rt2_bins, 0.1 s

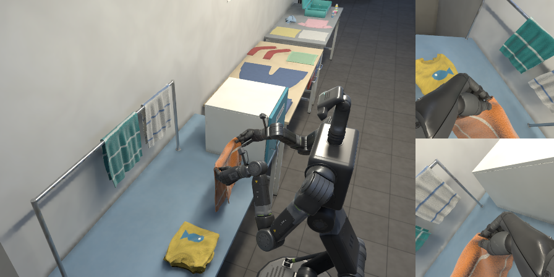R 469 -172 329, 71 57 -41, 49 -82 -29, 0, tips 15 42 125, 21 53 126, 1 52 126, -12 47 122, -28 49 110. L 471 87 330, 70 -58 -41, -50 -82 29, 0, tips 15 -39 126, 21 -54 127, 2 -50 126, -13 -47 122, -28 -50 110. Base. Camera -23 1294 1439, 34 -74 -58, -92 -40 -2

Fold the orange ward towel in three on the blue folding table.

0 128 128 128 128 128 128 255 128 128 128 128 128 128 128 128 128 128 128 128 128 128 128 128 128 128 128 128 128 255 128 128 128 128 128 128 128 128 128 128 128 128 128 128 128 128 128 128
